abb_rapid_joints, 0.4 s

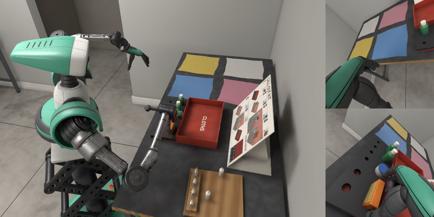R joints 50 43 -42 115 66 -75 -4, 475 -84 64, 0 1 -100, 55 83 1, 57, tips 15 -3 124, 15 96 125, 6 43 74, -10 40 66, -22 39 59. L joints 53 108 -35 130 88 -59 33, 420 357 190, 0 0 -100, -100 1 0, 96, tips 15 12 123, 21 -106 124, 4 -106 125, -13 -107 122, -28 -104 102. Torso joints 235. Base. Camera 174 -1024 975, 21 75 -63, 95 -31 -5
T_ROB_R: MoveAbsJ [49.6,43.1,-41.6,114.9,65.6,-74.7,-4.5], vmax, fine, tool0;
T_ROB_R: g_MoveTo 57.3;
T_ROB_R: Set_thumb [15.0,-2.6,124.1];
T_ROB_R: Set_index [14.7,96.0,125.5];
T_ROB_R: Set_middle [6.3,43.4,74.0];
T_ROB_R: Set_ring [-9.8,40.2,66.0];
T_ROB_R: Set_little [-21.5,38.9,59.1];
T_ROB_L: MoveAbsJ [52.8,107.7,-34.6,129.7,88.2,-58.9,33.1], vmax, fine, tool0;
T_ROB_L: g_MoveTo 96.0;
T_ROB_L: Set_thumb [15.1,12.0,123.1];
T_ROB_L: Set_index [21.1,-105.7,124.2];
T_ROB_L: Set_middle [4.0,-106.2,125.3];
T_ROB_L: Set_ring [-12.5,-106.9,121.5];
T_ROB_L: Set_little [-28.1,-104.4,102.2];
Set_torso [234.9];
Set_base [0.0,0.0,0.0];

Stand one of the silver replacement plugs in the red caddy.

T_ROB_R: MoveAbsJ [53.2,44.3,-38.5,117.0,68.5,-79.5,-0.5], vmax, fine, tool0;
T_ROB_R: g_MoveTo 43.3;
T_ROB_R: Set_thumb [15.0,9.2,124.1];
T_ROB_R: Set_index [14.7,86.3,125.5];
T_ROB_R: Set_middle [6.3,43.5,73.7];
T_ROB_R: Set_little [-21.1,38.9,58.8];
T_ROB_L: MoveAbsJ [52.9,107.7,-34.6,129.8,88.2,-59.0,33.2], vmax, fine, tool0;
Set_base [0.0,-0.2,0.0];
